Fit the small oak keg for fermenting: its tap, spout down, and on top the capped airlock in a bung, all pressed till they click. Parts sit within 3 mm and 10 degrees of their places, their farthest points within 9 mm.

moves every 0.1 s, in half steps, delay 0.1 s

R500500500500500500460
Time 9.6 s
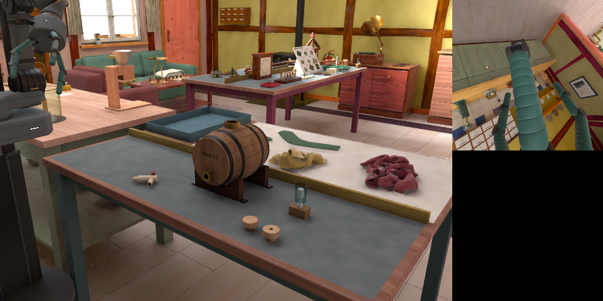C519 R372540520511568427597509523128e318486611

R506506508502500499460
R517514517503500497460
R529524528509502495460
R536534538520506489460
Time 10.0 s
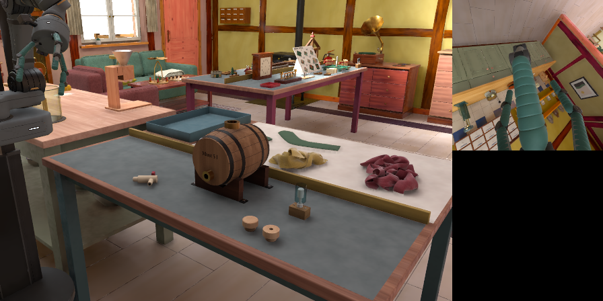C519 R374542523512569428597507523111e318487611

R537538539526508484460
R533538537527508483466
R531534534529510481500
R528534531530510483500
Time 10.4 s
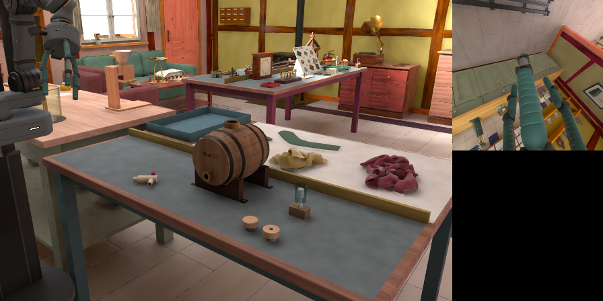C519 R382551531516580442598492516075e322487608

R528536531530510483500
R529538528530512483500
R527538530531512485500
R527538530531512485500
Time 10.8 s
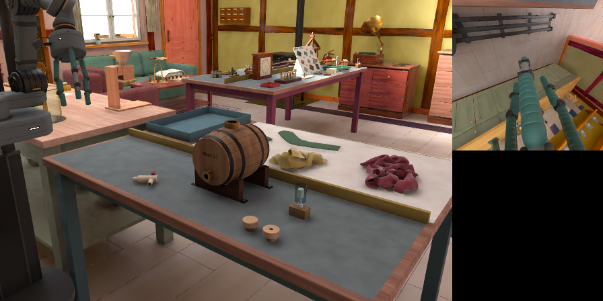C519 R388559538522589459597477503064e326487605

R528542531530514486500
R530546533528516487500
R535554539524520488500
R538562544520526489500
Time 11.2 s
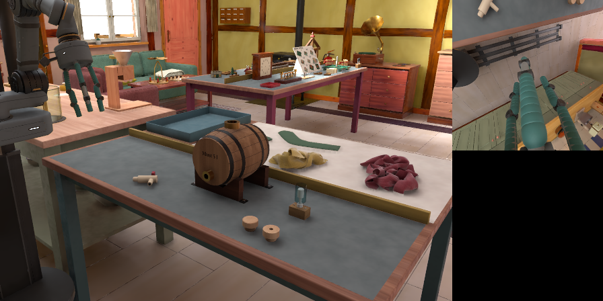C519 R395568545527593477594469486064e330488600

R542566551515530490500
R545568551512532493500
R546568553511532494500
R546568553511532494500
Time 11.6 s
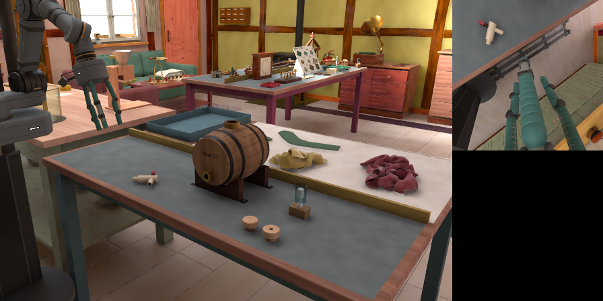C519 R404583556528594481586467461064e336491599

R546564553512532495500
R545560551514532499500
R543560550517530502500
R542560548519530505500
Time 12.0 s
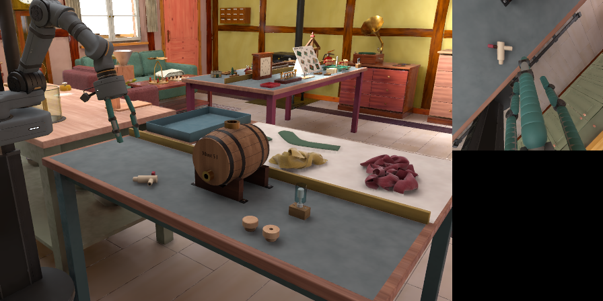C519 R414597568524596484572471437064e347497600

R540560545518530506500
R538562544518528506500
R537566539516526507500
R534570532514522507500
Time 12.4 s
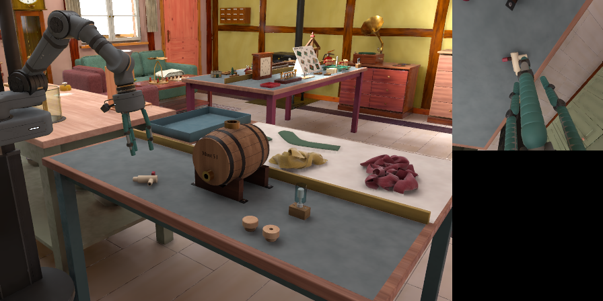C519 R423611578515599492557485419064e362506598

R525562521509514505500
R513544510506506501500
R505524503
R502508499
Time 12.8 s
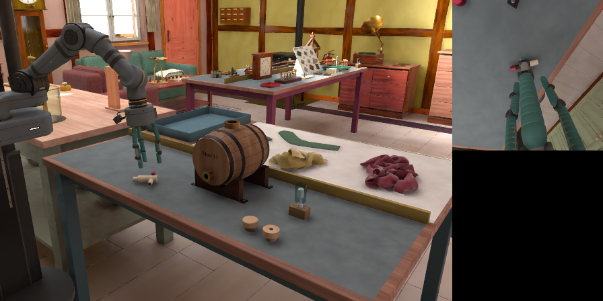C519 R427623582511599497550492414064e372516597

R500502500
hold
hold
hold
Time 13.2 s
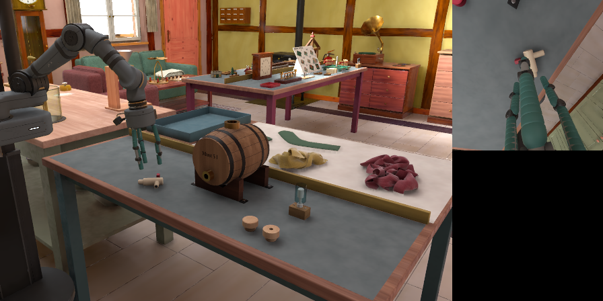C519 R427624582512599497550491414064e373516597

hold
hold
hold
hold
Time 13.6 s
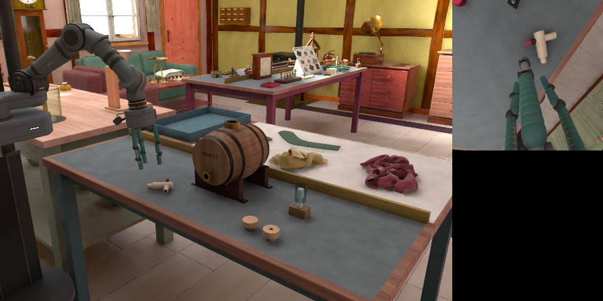C519 R427624582512599497550491414064e373516597

hold
R512500490
R526498478
R545502463500500503500e535532474
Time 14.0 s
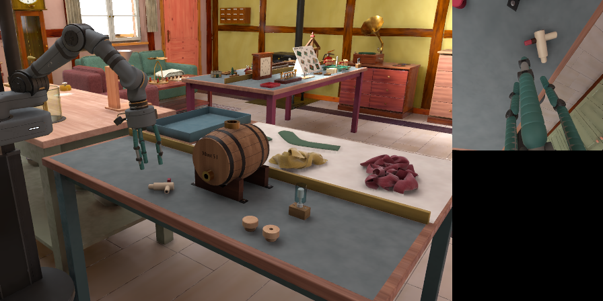C519 R429624581512599497550491414064e373517596

R559510452501498504500
R563526448503498510500
R560538450505498512500
R542548466503498510500
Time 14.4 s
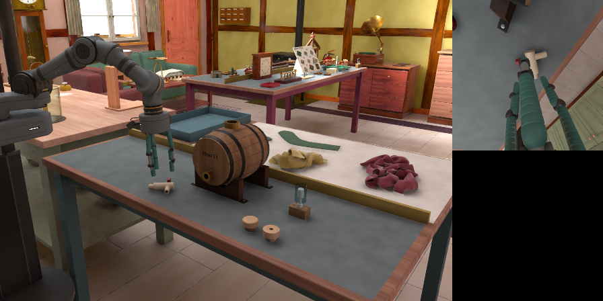C519 R442627571505600498551496414064e385526587

R520548483504498507500
R507540496
R503534500
R500528500
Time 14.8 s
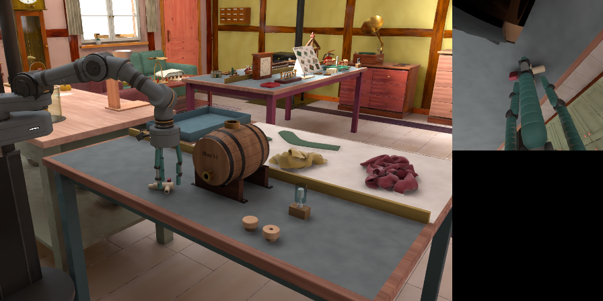C519 R446637567500600500552500415064e394539580

R500522500500500500500
R500514500
hold
hold
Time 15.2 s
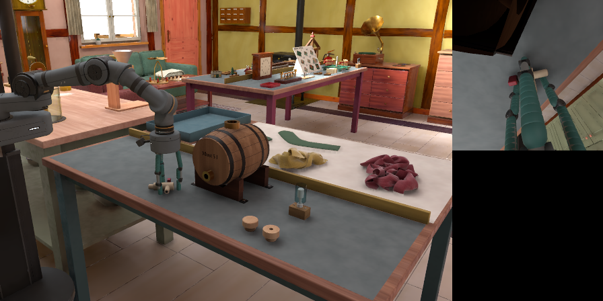C519 R446641567499600500552500415064e395542580

hold
R503496500500500500460
R506494501500500500460
R504496502500500500460
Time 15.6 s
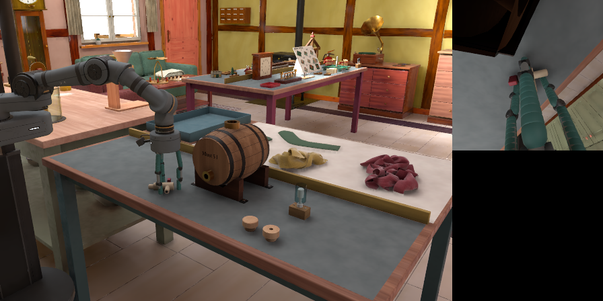C519 R446641567500600500552500415061e395542580

R501500502500500500460
R500500500500500500460
R502500499500500500460
R500500500500500500490
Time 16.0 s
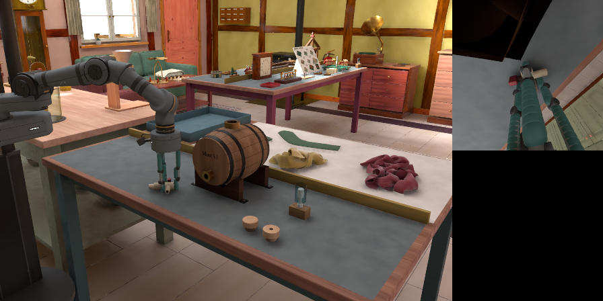C519 R447640567500600500552500415041e395542580

R500500500500500500490
R500500500500500500490
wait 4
Re502490496
Re507482489
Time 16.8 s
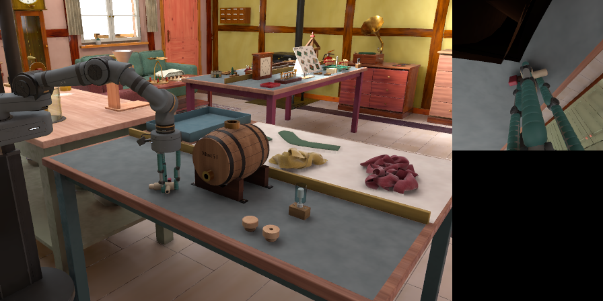C519 R447640567500600500552500415041e395542579

Re505480488
Re504482486
Re504486486
R500498500e501484486
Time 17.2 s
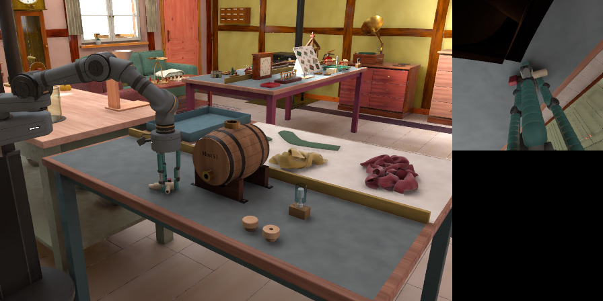C519 R447640567500600500552500415041e396538577

R500484500500502497500
R502468499502506496500
R500466497501518492500
R501474492501528489500
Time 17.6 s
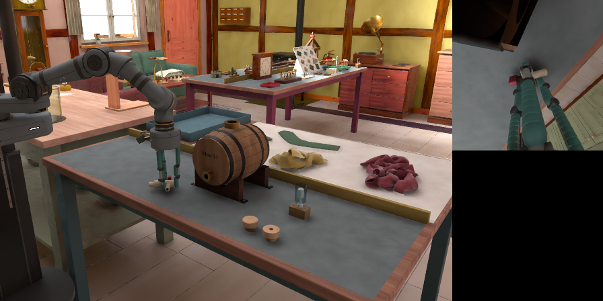C519 R447637567501600500550500414041e396533575

R501482489503532487500
R503486487503532485500
R503486487503534485500
R503486487501534486500
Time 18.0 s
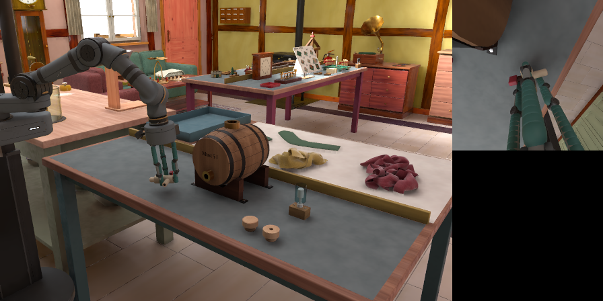C519 R447633565512599500529497404041e391526575

R503490487501532486500
R503492487503532485500
R504490486503532485500
R503492485503532485500
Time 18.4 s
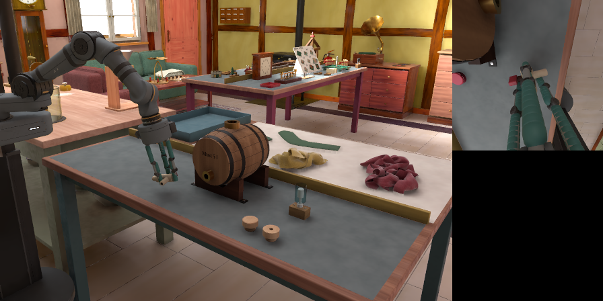C519 R448630562523597498503497400041e387521576

R504492483502532483500
R504492483502532483500
R504492486502532483500
R506494485503532482500
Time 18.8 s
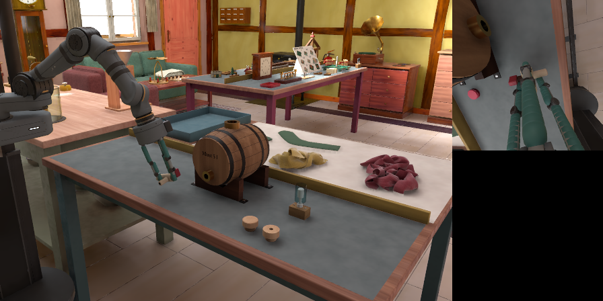C519 R449629558534594493478500403041e383519577

R504494483503530482500
R504494483503530482500
R504494483503530482500
R504496483502530480500
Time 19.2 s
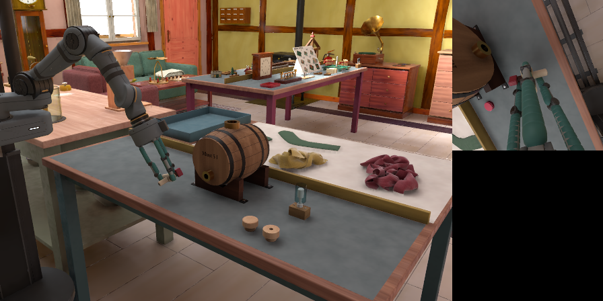C519 R450627555544588485455508411041e381518579

R506496482501530479500
R506496482501530479500
R505496481501528479500
R506496482502528477500
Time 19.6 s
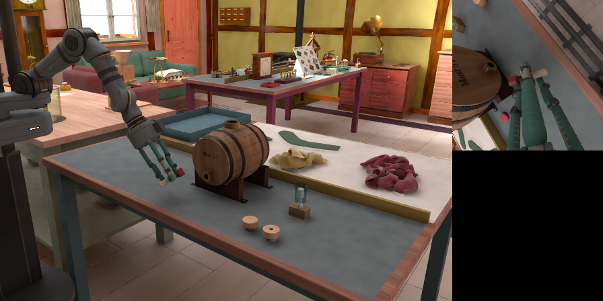C519 R452626551553581475438517424041e379520582

R508496481501528476500
R509494482500526474500
R509494482500526474500
R509494482500526474500
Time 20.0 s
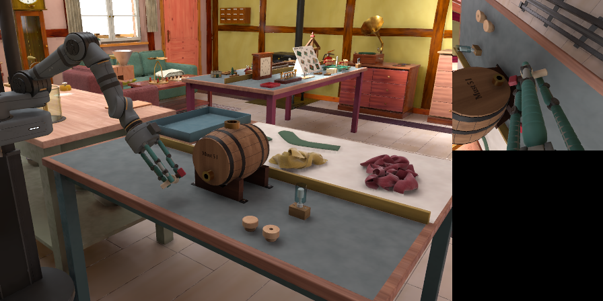C519 R454625547561571464428531438041e379524585

R510496481498524473500
R512496483497522471500
R512496483499520470500
R512496483499520470500
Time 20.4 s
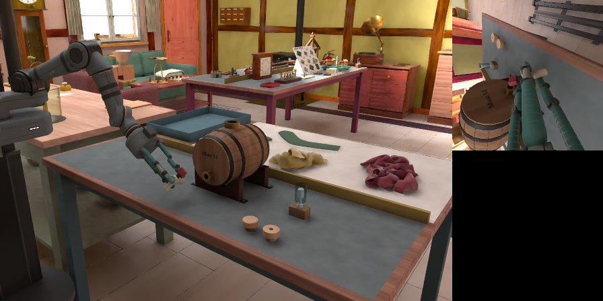C519 R456624542566557452425546452041e379531588

R514496483497518468500
R516496484496516467500
R517496486498514466500
R515496487498512466500
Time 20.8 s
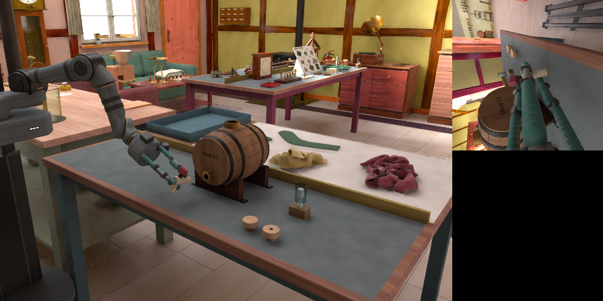C519 R459623539571540441432563461041e381542590

R517496489496508464500
R518496490496506464500
R520498489496502464500
R521500493496500464500
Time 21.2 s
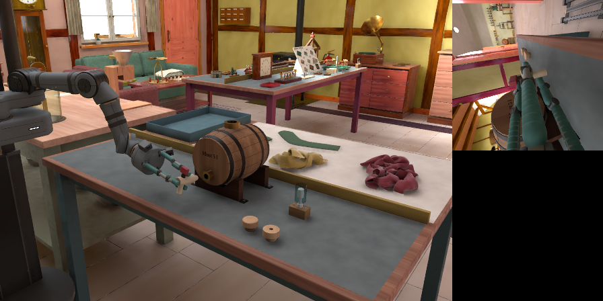C519 R463623536574519435449579465041e381557592

R521502501497498471500
R519502505498496481500
R511502504500496490500
hold
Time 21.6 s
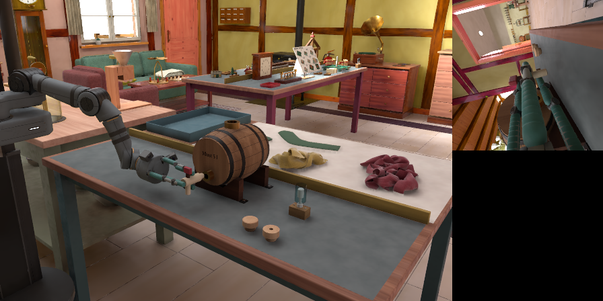C519 R468623535577501436467587463041e381572592

hold
hold
hold
R504504502
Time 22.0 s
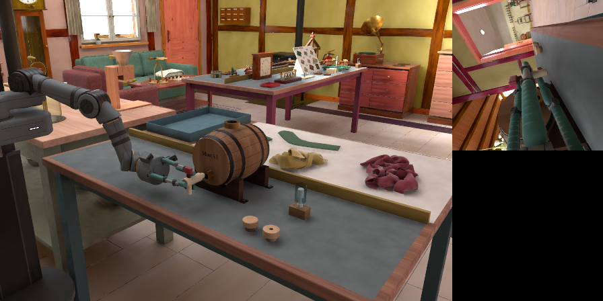C519 R468623535577500437469587462041e381573591

R505506503
R507508505502500499500
R507508505
R505506506
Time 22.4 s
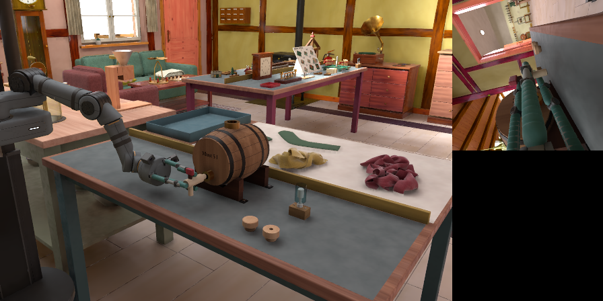C519 R469624536577500436470588463041e382575592

R505504506
R506500508
R506500508
R508500509
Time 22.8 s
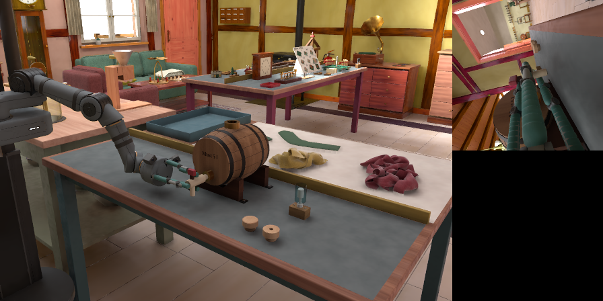C519 R471625538577500436470588463041e382576593

R508500509
R509500511
R506500508
R506500508
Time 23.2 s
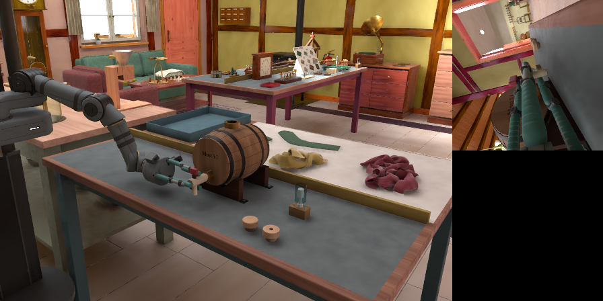C519 R472625540577500437470588463041e383576594

R506500508
R506500508
R509500511
R513500513500498500500
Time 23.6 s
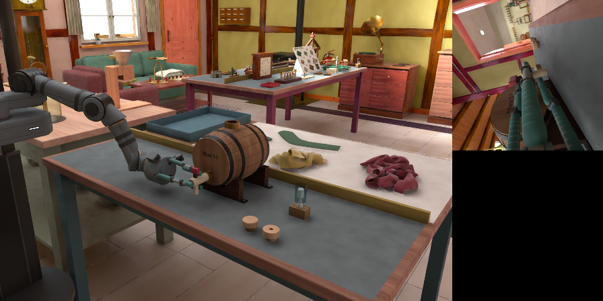C519 R473625541577500436469588464041e384577595

R516500516
R517500520
R519498523
hold
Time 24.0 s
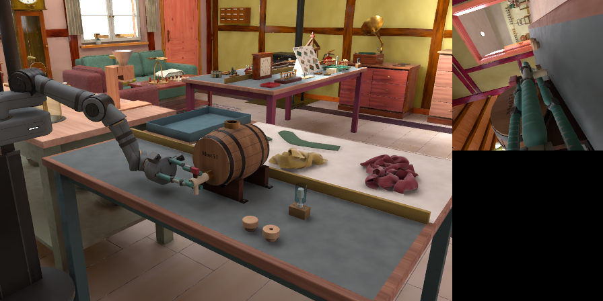C519 R473625541576500435469588465040e384577596

hold
R522498526
R524498529
R527498532
R529498536
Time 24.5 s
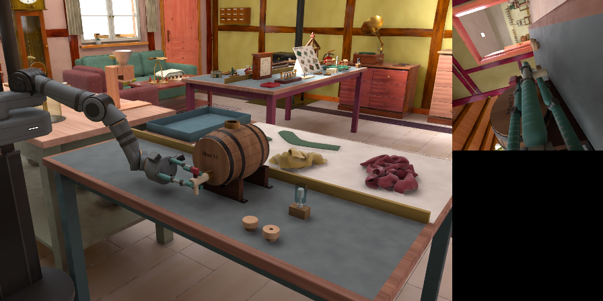C519 R473625541576501435469588465041e384578596

R532498539
R534498542
hold
hold
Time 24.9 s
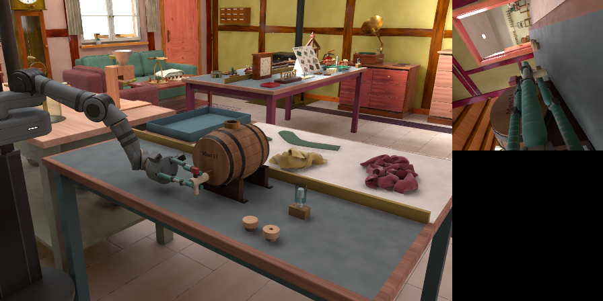C519 R473625541574501433468588465041e385578597

R528498534
R523498528
R517500520
R511500514
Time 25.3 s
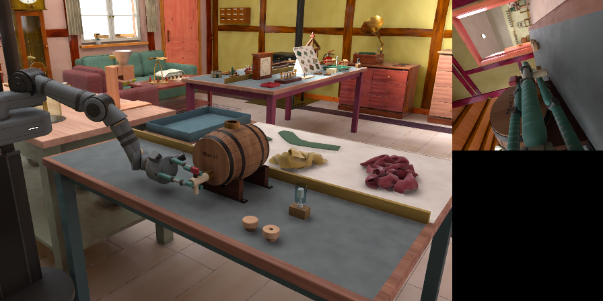C519 R473625541575501434468588465041e384578597

R506500508
R503500503
hold
R501500502
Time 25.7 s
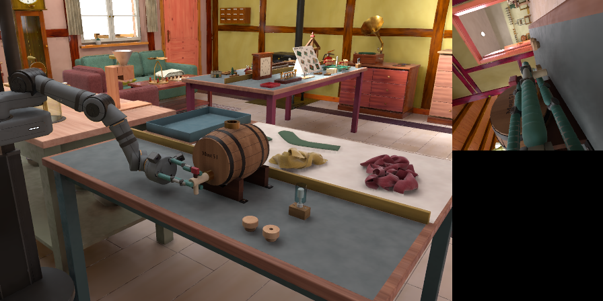C519 R473625541576500435469588464040e384577596

hold
hold
R500500497500494503500
R499500496
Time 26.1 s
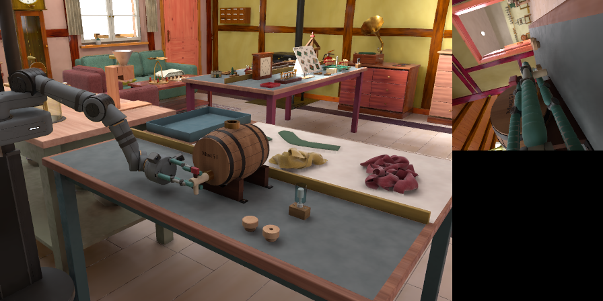C519 R473625541577500436470588464040e384577596

hold
hold
R499500498498498501526
R498500501
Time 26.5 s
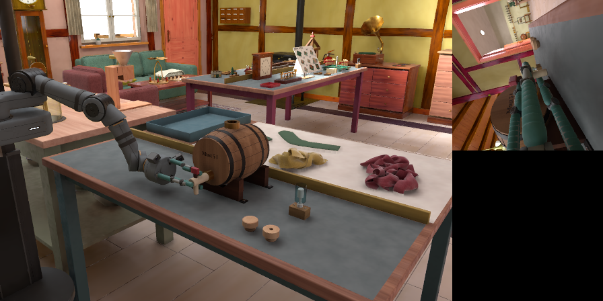C519 R473625541577500436470588464041e383577595

R488502510
R475502523501498502500
R463500533502498509500
R455498537501498517500
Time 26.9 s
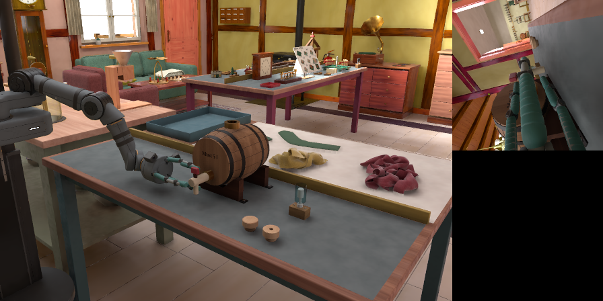C519 R469626544578501437469588463066e382576597

R461496532500496526500
R472496523503494532500
R476494518504492533500
R476492518505490535500
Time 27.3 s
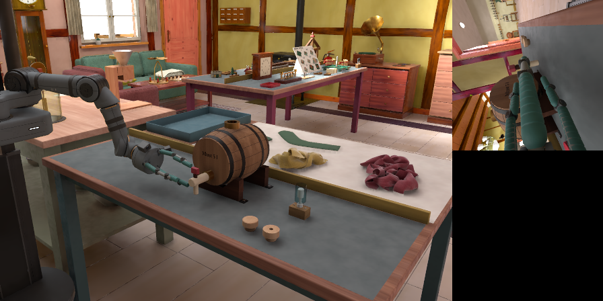C519 R461625551579518441454580463067e379561600

R476490518504490533500
R476488518502490534500e508406488
R476486518502488534500
R476484515504486533500
